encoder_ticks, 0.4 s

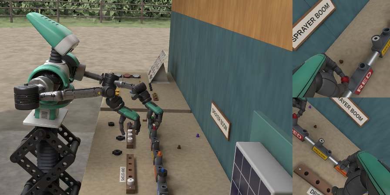R joints 65 100 -58 122 84 -55 21, 434 -386 1036, 0 1 -100, 99 10 0, 29, tips 15 16 124, 15 77 125, 6 43 74, -10 40 66, -21 39 59. L joints 76 12 -74 79 47 -65 43, 572 -102 959, 0 -8 -100, -90 43 -3, 4, tips 15 -33 125, 16 -60 126, 7 -45 64, -10 -42 57, -22 -41 52. Torso joints 281. Base. Camera 408 -1854 1632, 6 96 -28, 100 -5 4
2793,3191,1389,3435,3000,1428,2288,29,15,16,124,15,77,125,6,43,74,-10,40,66,-21,39,59,2917,2179,1201,2949,2583,1306,2543,4,15,-33,125,16,-60,126,7,-45,64,-10,-42,57,-22,-41,52,281,0,0,2048

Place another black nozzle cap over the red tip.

2782,3115,1425,3564,2925,1373,2402,29,15,16,124,15,77,125,6,44,74,-10,40,66,-21,39,59,2935,2208,1224,2991,2604,1269,2542,13,15,-28,125,15,-66,126,7,-44,70,-10,-41,61,-22,-40,56,281,0,0,2048
